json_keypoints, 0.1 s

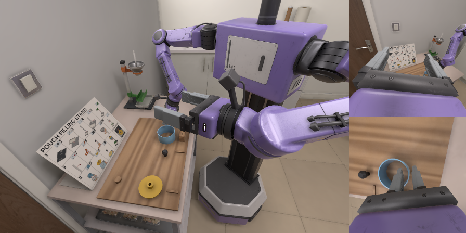R 361 -294 99, 35 -21 -91, -53 -85 -1, 25. L 545 80 488, 27 -96 -7, -96 -26 -14, 94. Base. Camera 733 351 710, -45 -65 -62, -79 61 -6
{"right": {"points": [318.9, -268.7, 208.9, 372.4, -274.9, 99.4, 348.7, -313.0, 99.1]}, "left": {"points": [513.0, 195.6, 496.5, 490.8, 65.6, 480.2, 599.8, 95.0, 496.0]}, "base": [0.0, 0.0, 0.000]}

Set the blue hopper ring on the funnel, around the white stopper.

{"right": {"points": [318.7, -268.3, 193.3, 372.1, -274.6, 83.7, 348.4, -312.6, 83.5]}, "left": {"points": [513.1, 195.5, 496.4, 490.9, 65.5, 480.2, 599.9, 94.9, 495.9]}}
